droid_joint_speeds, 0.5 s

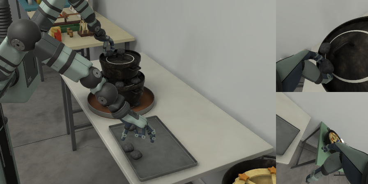R joints 145 24 4 103 11 -4 -23, 571 -298 1024, 0 -1 -100, 100 0 0, 81, tips 12 -10 103, 20 88 105, 5 89 105, -9 34 56. L joints 150 3 -44 124 -3 3 27, 389 498 1032, 0 0 -100, -49 -87 0, 44, tips 13 -11 105, 20 -68 106, 5 -68 106, -8 -36 46. Torso joints 757. Base. Camera 594 -1208 1675, -2 89 -46, 100 2 0

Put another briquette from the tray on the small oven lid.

[0.00, 0.00, 0.00, 0.00, 0.00, 0.00, 0.00, 0.00, 0.000, 0.000, 0.000, 0.000, 0.000, 0.000, 0.000, 0.000, 0.000, 0.000, 0.000, 0.000, 0.27, -0.16, 0.01, 0.05, -0.15, -0.18, -0.33, 0.15, -0.002, 0.024, 0.000, 0.000, -0.023, 0.000, 0.000, -0.024, 0.000, 0.000, 0.002, 0.014, 0.000, 0.000, 0.000, 0.000]
